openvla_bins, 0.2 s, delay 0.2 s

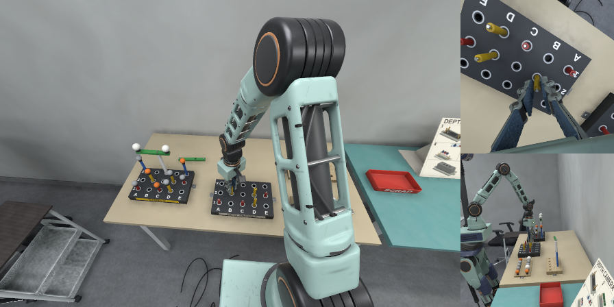R 5 149 776, 0 68 73, -76 47 -44, 17. Base. Camera 758, 0 -67 -74

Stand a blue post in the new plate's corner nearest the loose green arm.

128 126 126 128 128 128 45 128 128 128
